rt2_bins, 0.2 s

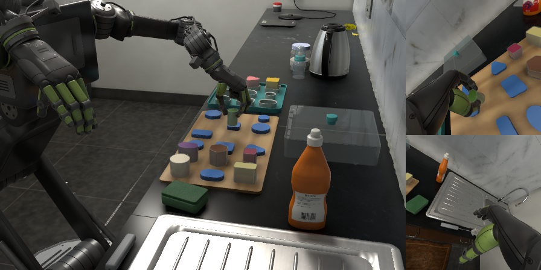R 452 -331 290, 0 0 -100, 100 0 0, 96, tips 15 -12 123, 21 106 124, 4 106 125, -13 107 122, -28 104 102. L 482 266 87, 0 0 -100, -96 -28 0, 24, tips 16 -29 124, 23 -66 125, 6 -69 125, -10 -40 61, -21 -40 55. Base. Camera 1033 -844 602, -46 78 -43, 87 50 -1

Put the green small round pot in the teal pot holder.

0 128 128 128 128 128 128 0 128 128 128 128 128 128 128 128 128 128 128 128 128 128 128 126 162 136 128 128 128 231 128 128 128 128 128 128 128 128 128 128 128 127 128 127 127 128 128 128
